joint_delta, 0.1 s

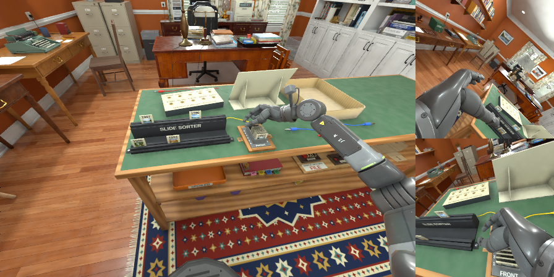R joints 54 57 -36 89 -89 51 -140, 582 -271 92, 5 78 -63, 99 -13 -8, 7, tips 15 31 125, 16 62 126, 7 44 69, -10 40 63, -21 39 57. L joints 9 50 68 143 81 -86 97, 325 369 336, 71 -67 -20, -69 -73 0, 96, tips 15 12 123, 21 -106 124, 4 -106 125, -13 -107 122, -28 -104 102. Torso joints 192. Base. Head -10 37. Camera 127 -16 481, 69 -14 -70, -18 -98 2

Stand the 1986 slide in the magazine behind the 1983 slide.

R514460471560390491622499t500501500i500499500m500500502r500500502l501499501 B500500500
